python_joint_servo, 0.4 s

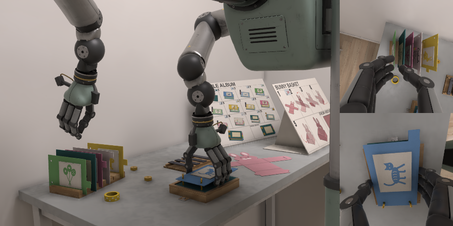R joints 84 3 -120 116 -69 -18 24, 308 -22 47, 2 -7 -100, -100 5 -2, 98, tips 0 -62 144, 23 54 146, 0 54 146, -23 53 146. L joints 108 41 -124 112 -56 -15 -105, 578 213 196, 38 -2 -93, 13 -99 7, 9, tips 0 14 145, 23 -13 147, 0 -13 147, -23 -13 147. Torso joints 818. Base. Camera -289 830 376, 64 -76 -14, -77 -64 -4
right.servo_j([1.464, 0.056, -2.099, 2.017, -1.200, -0.313, 0.422])
right.gripper.move(0.098)
right.move_thumb(0.000, -0.062, 0.144)
right.move_index(0.023, 0.054, 0.146)
right.move_middle(0.000, 0.054, 0.146)
right.move_ring(-0.023, 0.053, 0.146)
left.servo_j([1.893, 0.721, -2.160, 1.955, -0.975, -0.265, -1.832])
left.gripper.move(0.009)
left.move_thumb(0.000, 0.014, 0.145)
left.move_index(0.023, -0.013, 0.147)
left.move_middle(0.000, -0.013, 0.147)
left.move_ring(-0.023, -0.013, 0.147)
torso.move(0.818)
base.move(0.000, 0.000, 0.000)

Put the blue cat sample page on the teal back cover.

right.servo_j([1.481, 0.060, -2.083, 2.037, -1.214, -0.299, 0.437])
right.gripper.move(0.107)
right.move_thumb(0.000, -0.068, 0.144)
right.move_index(0.023, 0.060, 0.146)
right.move_middle(0.000, 0.060, 0.146)
right.move_ring(-0.023, 0.059, 0.146)
left.move_thumb(0.000, 0.015, 0.145)
left.move_index(0.023, -0.012, 0.147)
left.move_middle(0.000, -0.012, 0.147)
left.move_ring(-0.023, -0.012, 0.147)
